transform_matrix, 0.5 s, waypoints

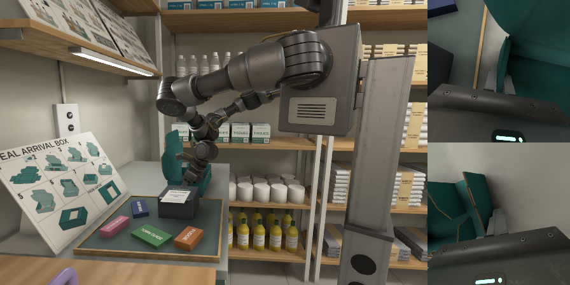R 634 -113 18, 6 27 -96, 42 -88 -22, 0. L 529 165 23, 48 24 -85, 44 -90 0, 9. Base. Camera -81 819 396, 55 -81 -18, -83 -56 1
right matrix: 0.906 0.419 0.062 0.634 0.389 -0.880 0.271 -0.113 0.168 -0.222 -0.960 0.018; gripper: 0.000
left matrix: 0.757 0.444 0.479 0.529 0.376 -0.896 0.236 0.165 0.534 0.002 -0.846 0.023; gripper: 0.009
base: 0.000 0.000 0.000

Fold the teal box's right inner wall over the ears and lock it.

right matrix: 0.904 0.422 0.061 0.628 0.392 -0.879 0.273 -0.099 0.169 -0.223 -0.960 0.043
left matrix: 0.739 0.438 0.511 0.530 0.359 -0.899 0.251 0.167 0.570 -0.002 -0.822 0.014; gripper: 0.007
